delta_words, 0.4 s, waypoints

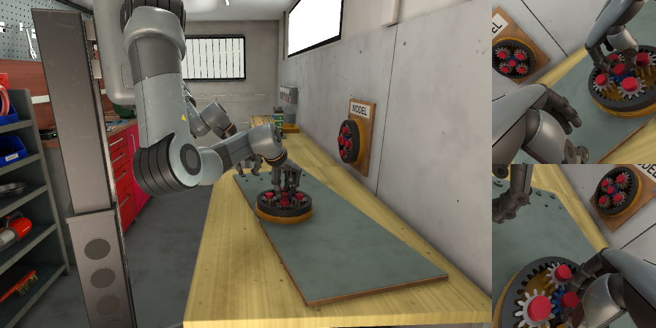R 113 354 841, 0 100 0, 72 0 69, 19, tips 17 29 123, 25 65 125, 6 63 125, -14 42 56. L 0 317 958, 0 100 0, -99 0 -15, 28, tips 17 -25 124, 25 -69 125, 6 -69 125, -13 -41 66. Base. Camera 1278, 0 29 96, 100 2 0

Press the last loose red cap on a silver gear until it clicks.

R up 3 open 4t500498500i500503500m500503500r500500500 L right 0 open 1t500500500i500500500m500500500r500500500
